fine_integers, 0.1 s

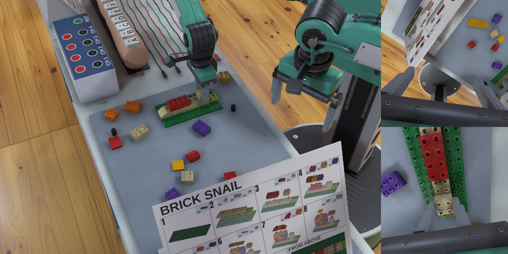R 383 -336 60, -1 1 -100, -43 -90 -1, 31. L 521 48 349, 1 0 -100, 0 -100 0, 110. Base. Camera 1126 306 1020, -48 -45 -75, -66 75 -3
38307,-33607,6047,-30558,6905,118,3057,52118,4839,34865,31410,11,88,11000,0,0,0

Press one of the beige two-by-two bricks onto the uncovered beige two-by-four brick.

38239,-33651,5345,-30551,6906,93,0,52134,4806,34844,31411,11,80,11000,4,2,0
